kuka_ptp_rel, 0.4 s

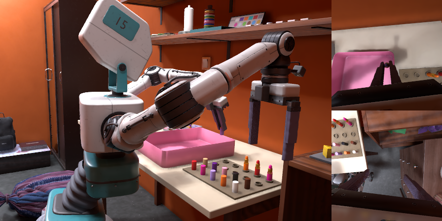R joints 155 64 -129 82 -68 115 -167, 389 -470 246, 0 0 -100, 0 -100 0, 128. L joints 120 24 -108 84 93 -81 76, 593 144 145, 40 13 -91, 31 -95 0, 18. Torso joints 214. Base. Camera -87 -1075 463, 30 94 -17, 95 -30 2

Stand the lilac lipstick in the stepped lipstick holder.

R: PTP_REL {A1 -0.04, A2 0.04, A3 -0.02, A4 0.10, A5 -0.02, A6 -0.07, A7 0.05}
L: PTP_REL {A1 0.84, A2 11.32, A3 -2.32, A4 1.33, A5 -1.29, A6 1.46, A7 -8.62}
L: GRIP(0.1)
